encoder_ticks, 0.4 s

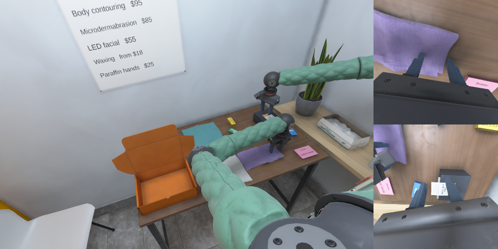R joints 81 57 -97 102 82 -77 -55, 764 -360 173, 0 0 -100, 98 18 0, 43. L joints 58 -2 -90 85 57 -90 81, 589 -309 24, 0 2 -100, -11 -99 -2, 52. Torso joints 810. Base. Camera 100 354 856, 74 -22 -64, -38 -92 -12
2975,2699,942,3209,2977,1174,1428,43,2706,2026,1023,3017,2700,1029,2971,52,810,0,0,2048

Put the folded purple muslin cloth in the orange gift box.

2975,2699,942,3209,2977,1174,1428,43,2706,2022,1021,3013,2697,1027,2973,52,810,0,0,2048
